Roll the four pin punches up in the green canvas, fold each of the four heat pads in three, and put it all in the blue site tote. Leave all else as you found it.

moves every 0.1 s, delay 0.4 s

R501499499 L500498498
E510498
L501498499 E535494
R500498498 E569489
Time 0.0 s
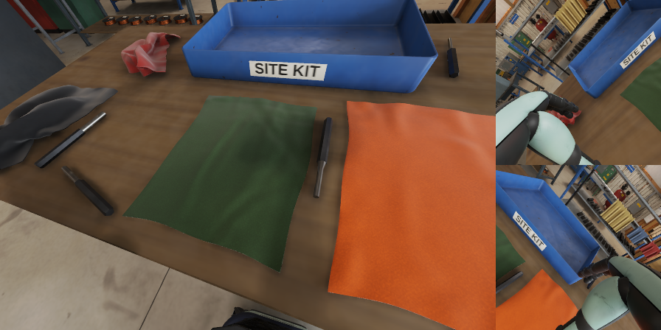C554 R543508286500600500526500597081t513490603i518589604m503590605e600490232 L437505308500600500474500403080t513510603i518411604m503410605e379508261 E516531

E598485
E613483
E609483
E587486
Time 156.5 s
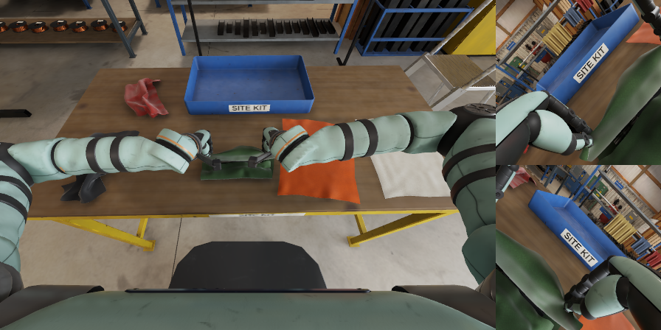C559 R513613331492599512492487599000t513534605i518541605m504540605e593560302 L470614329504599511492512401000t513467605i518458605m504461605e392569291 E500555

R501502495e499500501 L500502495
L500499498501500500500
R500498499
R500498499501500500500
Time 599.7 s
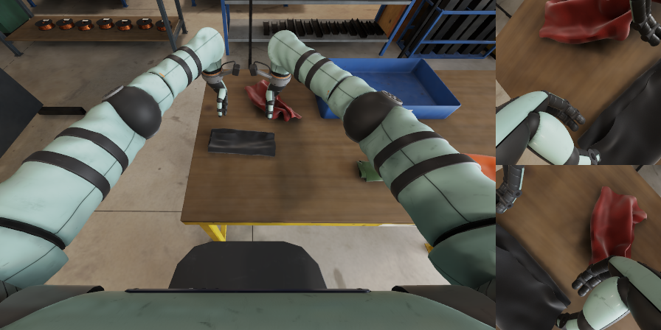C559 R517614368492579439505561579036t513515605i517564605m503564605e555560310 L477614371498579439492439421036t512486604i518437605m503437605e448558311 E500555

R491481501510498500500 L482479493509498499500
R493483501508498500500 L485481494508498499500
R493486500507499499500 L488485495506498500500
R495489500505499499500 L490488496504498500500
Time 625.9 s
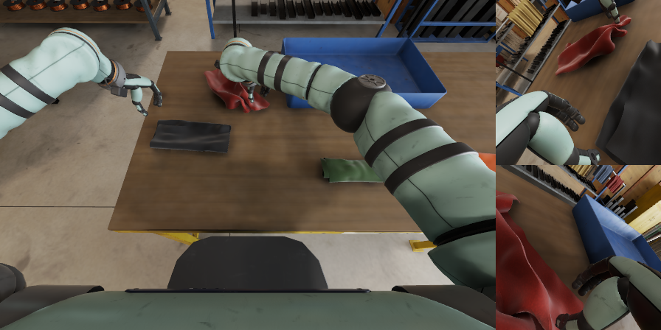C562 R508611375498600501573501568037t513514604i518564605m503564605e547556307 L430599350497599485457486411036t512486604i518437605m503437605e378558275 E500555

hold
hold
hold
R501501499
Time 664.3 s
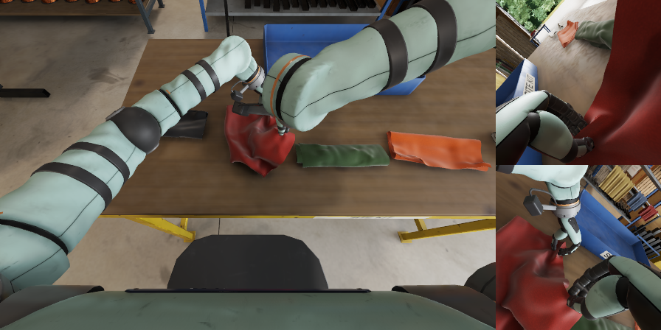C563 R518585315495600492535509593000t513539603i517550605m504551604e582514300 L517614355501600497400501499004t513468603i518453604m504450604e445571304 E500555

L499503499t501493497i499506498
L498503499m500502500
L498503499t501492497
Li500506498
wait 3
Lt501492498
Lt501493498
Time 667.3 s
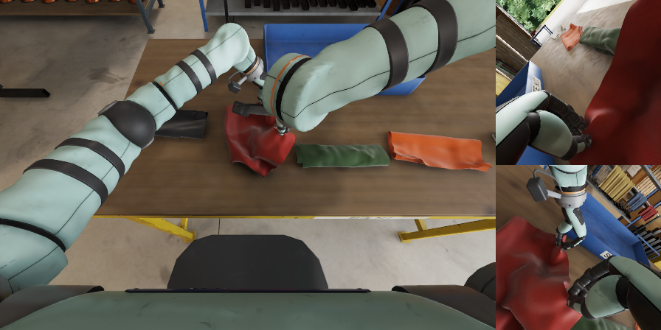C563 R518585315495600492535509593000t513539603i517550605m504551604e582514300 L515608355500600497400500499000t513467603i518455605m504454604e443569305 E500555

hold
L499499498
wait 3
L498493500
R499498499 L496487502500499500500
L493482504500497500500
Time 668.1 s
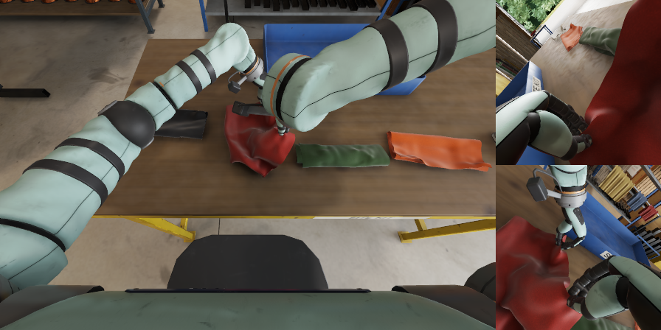C563 R518585315495600492535509593000t513539603i517550605m504551604e582514300 L515608355500600497400500499000t513467603i518455605m504454604e443569305 E500555

R498497499501499500500 L491479505500497500500
R497496500 L490478505500497500500
R496495500 L489478504501497500500
R496495499 L489479503501497500500
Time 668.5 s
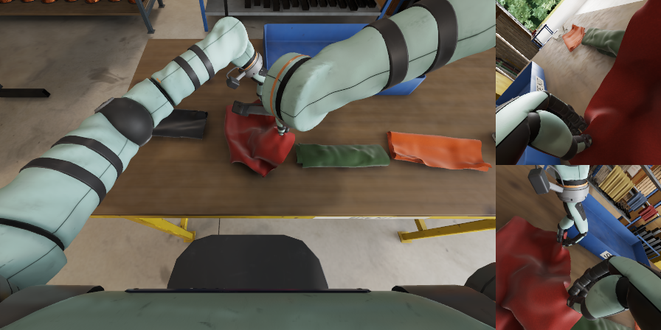C563 R518585315495600492535509593000t513539603i517550605m504551604e582514300 L514604356500600497400500497000t513467603i518455605m504454604e442567305 E500555

R495495498501499500500 L488479504500497500500
R495494498 L488479504500497500500
R495494499501499499500 L488480503500497500500
R494493499501499499500 L487481502500497500500
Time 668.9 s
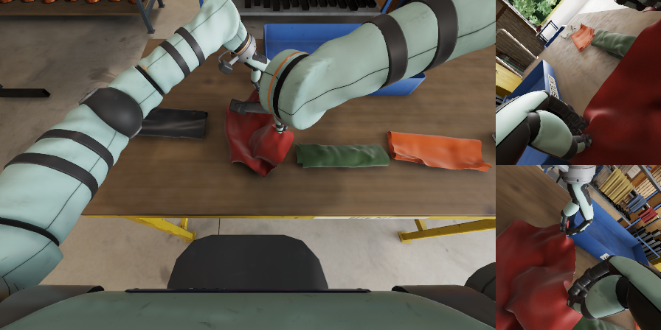C563 R517584315495600493535508593000t513539603i517550605m504551604e581513300 L510595359501600498400500492000t513467603i518455605m504454604e439563307 E500555

R494492499501499500500 L486481501500497500500
R492491498501498500500e495502502 L485482501500496501500
R490490498e494499502 L485483500500496501500
R489489498501498500500e492497501 L483483500500496500500
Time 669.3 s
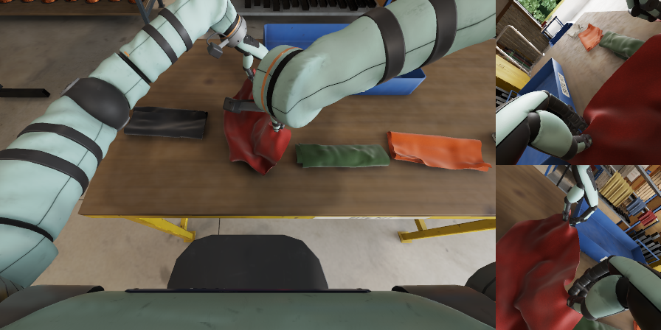C563 R515582315496600494533507594000t513539603i517550605m504551604e579511300 L504587361501600498401500488000t513467603i518455605m504454604e435559308 E500555

R488487498501498500500e491495500 L482484500499497500500
R486485498501498500500 L482483500499497500500
R486485498501498500500 L482483500500496500500
R486484498501498500500 L482483500500497500500
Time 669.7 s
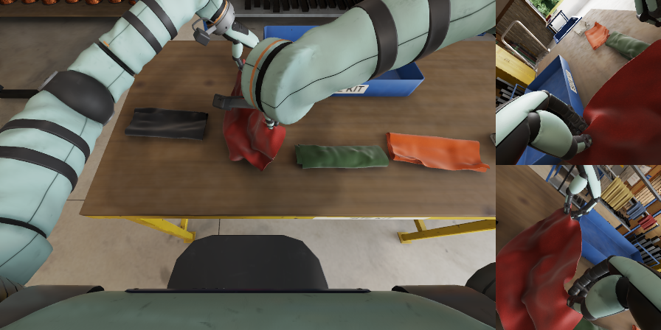C563 R511579315496600495531506595000t513539603i517550605m504551604e576511301 L498580362500600498402500482000t513467603i518455605m504454604e430555308 E500555

R486484498501497500500 L483483500500497500500
R487484498501497500500 L484482499500497500500
R488483497502498500500 L484482500500498500500
R488482498502498500500 L484482500500498500500
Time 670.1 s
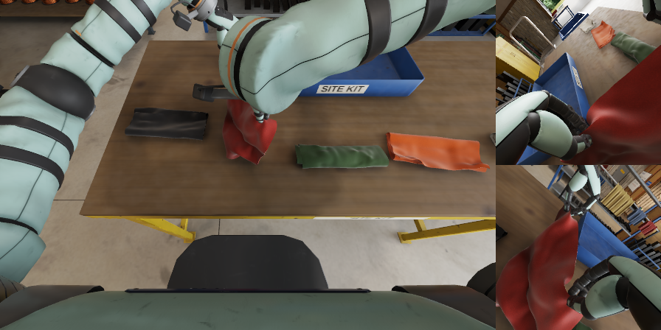C563 R505573315497600496528504596000t513539603i517550605m504551604e572507300 L490573363500600498403500477000t513467603i518455605m504454604e424552307 E500555

R487482498501498500500 L485482500500497500500
R488484498501498500500 L487483499
R491485498502498500500 L490485499500499500500
R494488498 L493489500
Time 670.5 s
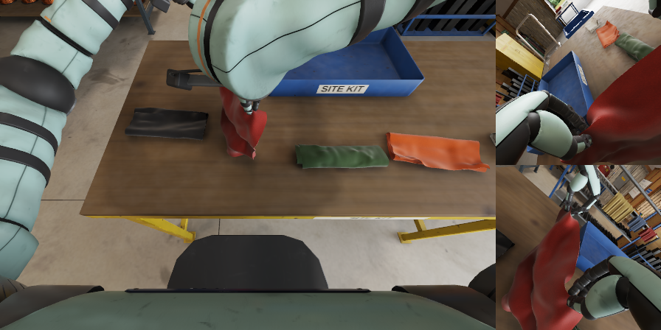C563 R499566314497600498524502597000t513539603i517550605m504551604e567502299 L482566364501600498404500473000t513467603i518455605m504454604e419549306 E500555

R496492498501499500500e496502501 L495492499500499501500
R498495499
hold
L501498499
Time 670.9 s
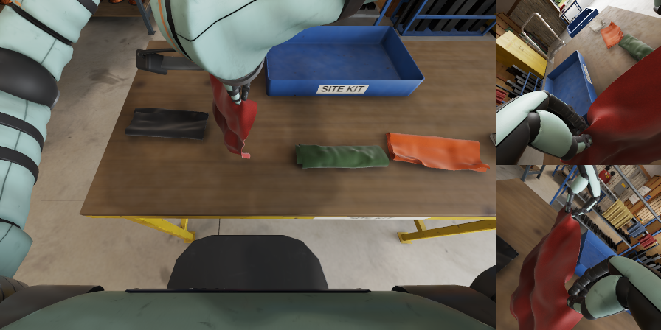C563 R494560314498600500522500598000t513539603i517550605m504551604e563499297 L477560364501600498405501470000t513467603i518455605m504454604e415545306 E500555

hold
hold
hold
hold
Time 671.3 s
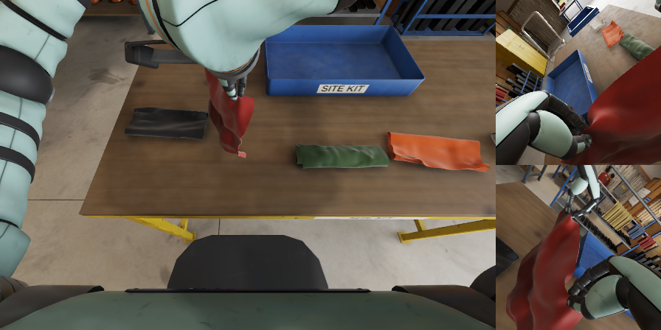C563 R493558314498600501521500598000t513539603i517550605m504551604e562498297 L476558364500600498405500469000t513467603i518455605m504454604e415543305 E500555

L502498499
hold
L501498498
hold
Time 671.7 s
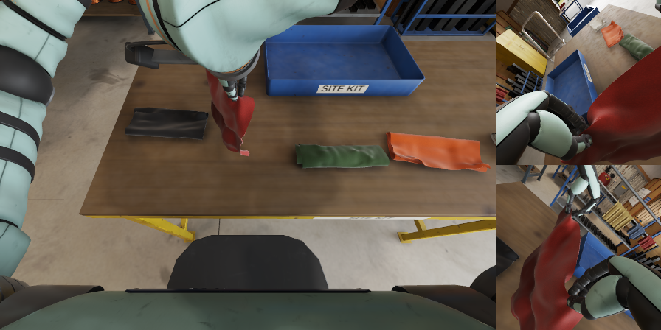C563 R493558314498600501521500598000t513539603i517550605m504551604e562498297 L476558364500600498405500470000t513467603i518455605m504454604e415543305 E500555

hold
hold
R500496498e498491495 L501495498
R500489497e496472485 L501487498501500500500e502489498
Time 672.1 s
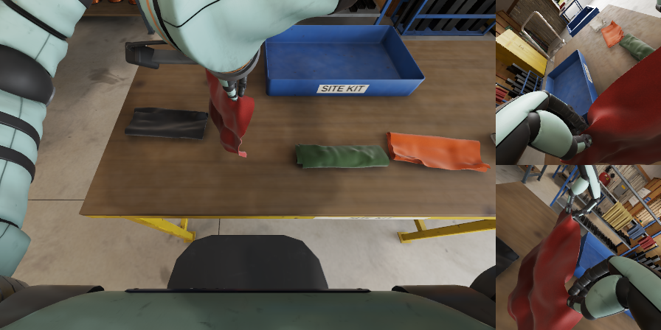C563 R493558314498600501521500598000t513539603i517550605m504551604e562498297 L476558364500600498405500470000t513467603i518455605m504454604e415543305 E500555

R501479497e495460478 L501478497e504480496
R501473497501500500500e495458477 L500473496e507476496
R501473498e494462480 L501473497e509476496
R501478499e495469485 L501478499e509478496
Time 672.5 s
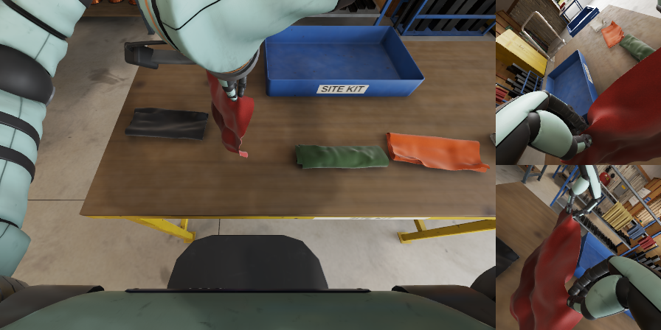C563 R493558314498600500521500598000t513539603i517550605m504551604e562497295 L476558364500600498405500470000t513467603i518455605m504454604e415543305 E500555

R501480501e495472488 L501482501e508480497
R501482501e494474489 L501484501e508483497
R501488501499500500500e493476491 L500489500e507486497
Re493486495 L501497499
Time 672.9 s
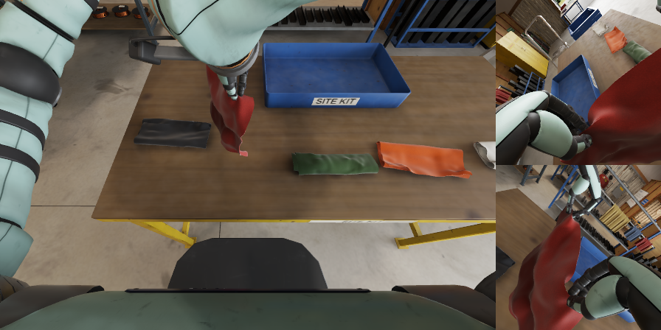C561 R493557319498600502521499598000t513539603i517550605m504551604e559488290 L476556368501600499405500470000t513467603i518455605m504454604e417543309 E500555

hold
hold
L500497500
R501498499
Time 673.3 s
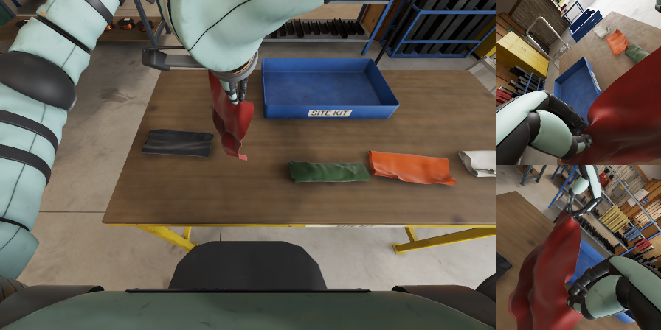C559 R493561323498600500521500598000t513539603i517550605m504551604e556485288 L476560372500600499405500470000t513467603i518455605m504454604e419545310 E500555

L501497498500500500500
hold
hold
hold
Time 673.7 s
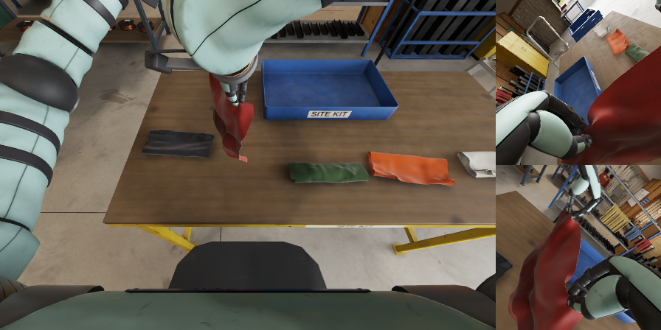C559 R493561323498600500521500598000t513539603i517550605m504551604e556484287 L476561373500600499405500470000t513467603i518455605m504454604e420544310 E500555

hold
hold
hold
hold
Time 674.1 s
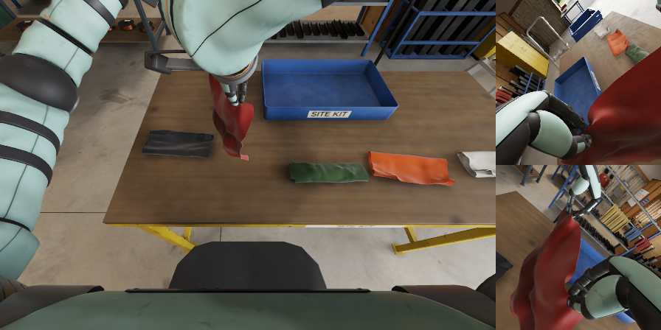C559 R493561323498600500521500598000t513539603i517550605m504551604e556484288 L476561373500600498405500470000t513467603i518455605m504454604e420544310 E500555

R500498499 L499498498500499500500 B500500499
R497498499500499500500 L495498498 B499500496
R494499499500498500500 L491498498500498500500 B499500492
R492499499500497500500 L488498498500498500500 B499499488
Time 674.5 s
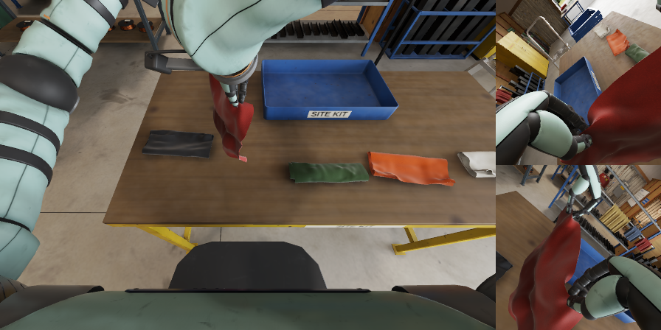C559 R493561323498600500521500598000t513539603i517550605m504551604e556484287 L476561373501600498405500470000t513467603i518455605m504454604e420544310 E500555

R490498500500497500500 L485498498500497500500 B498499485
R489498500501497500500 L483498497500496500500 B497500482
R488498499501496500500 L481498496500496500500 B497500480
R486498499500496501500 L479498496500496500500 B497499480
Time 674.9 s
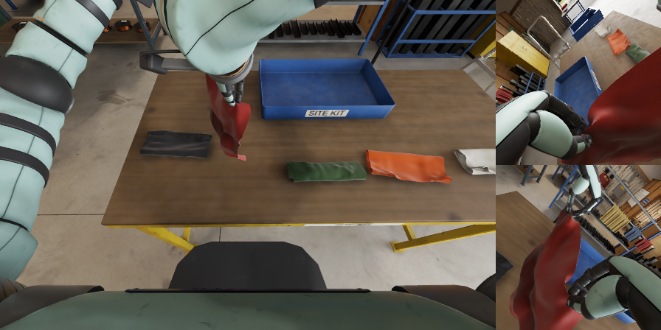C559 R491561323498600500519500598000t513539603i517550605m504551604e554485288 L473561373501600498405500467000t513467603i518455605m504454604e417544309 E500555

R486499500500496501500 L479498496500496500500 B497499480
R488499500500496500500 L481499496499497500500 B498499480
R489498499500496500500 L483498497499497500500 B498499482
R490498499500497501500 L485498498500497501500 B498500484
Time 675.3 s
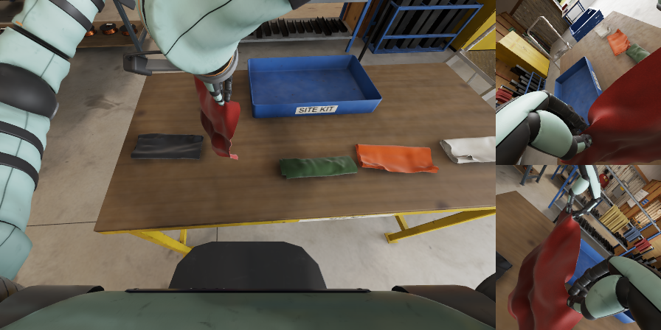C559 R486561323499600500514500599000t513539603i517550605m504551604e551486289 L464561372501600499408500462000t513467603i518455605m504454604e411545307 E500555

R492498499500498501500 L489498496500497501500 B498500487
R495498498501498500500 L492498496 B498500491
R498499498 L496498497 B499500495
hold
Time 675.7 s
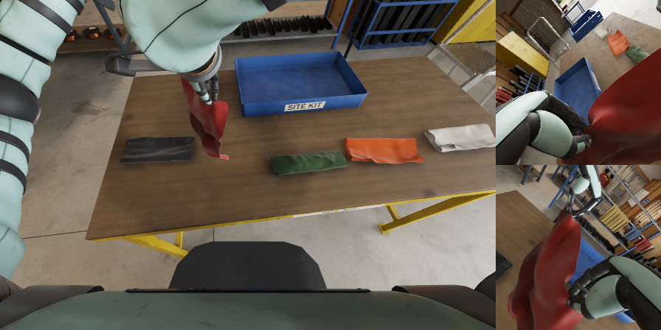C559 R480561324499600500508500600000t513539603i517550605m504551604e547488290 L456561371501600498410500457000t513467603i518455605m504454604e405546304 E500555

hold
hold
hold
hold
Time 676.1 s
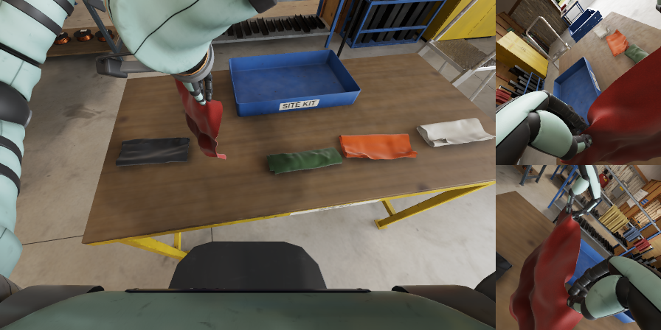C559 R477561324498600501506499600000t513539603i517550605m504551604e546488291 L452561370501600498411500455000t513467603i518455605m504454604e403546303 E500555

hold
hold
Re505512512
R501499499e511528525
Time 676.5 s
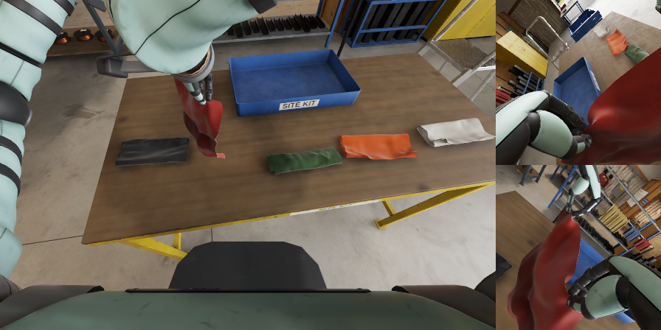C559 R477561324498600501506500600000t513539603i517550605m504551604e546488290 L453561370501600498411500455000t513467603i518455605m504454604e403546302 E500555

Re512537529
Re510542528
Re506546526
Re503546522
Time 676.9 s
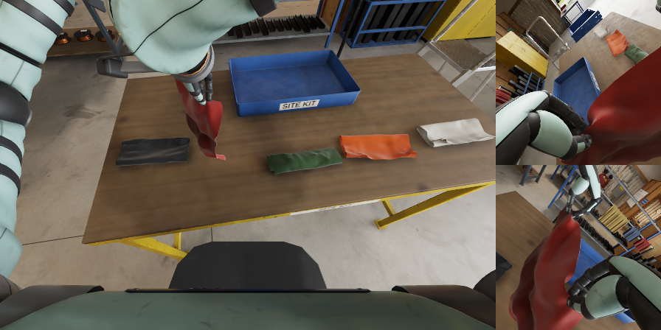C559 R477561324498600501506499600000t513539603i517550605m504551604e547491293 L453561370501600498411500455000t513467603i518455605m504454604e403546303 E500555

R499499497e499543517 L500498498
R488501495 L498501499500502500500
R476503493 L497504501500503500500
R466506491500501500500 L495507503500504500500
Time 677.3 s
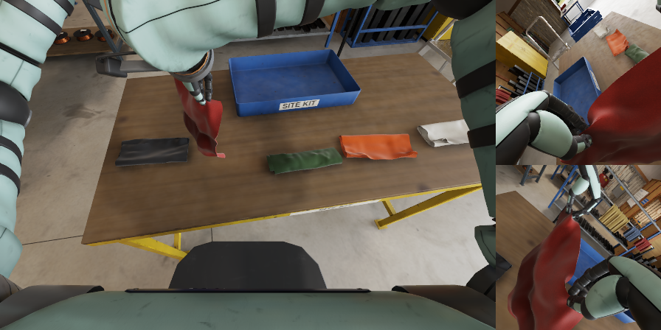C559 R477561324498600500506500600000t513539602i517550605m504551604e551507304 L452561370501600498411500455000t513467603i518455605m504454604e402546302 E500555

R462508490 L494509503501506500500
R465509490500501500500e464510492 L496511503501506500500
R471510492500501501500 L498512502500505500500
R479511493 L499512501500504501500
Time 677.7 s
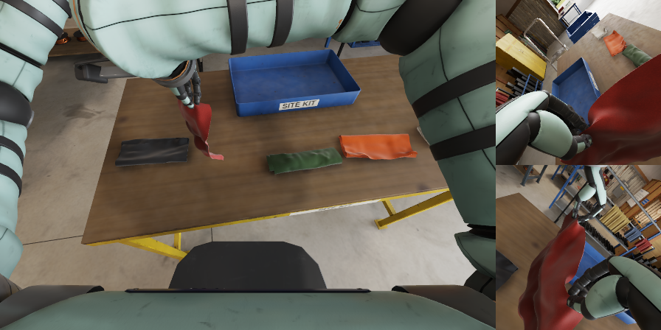C559 R469562322499600500506500600000t513539602i517550605m504551604e545518307 L451563371501600498409500458000t513467603i518455605m504454604e403547303 E500555

R485512494501501501500 L501512500501503501500
R490512495 L501512500501502500500
R494512496 L501513499500502500500
R501514497 L504515499
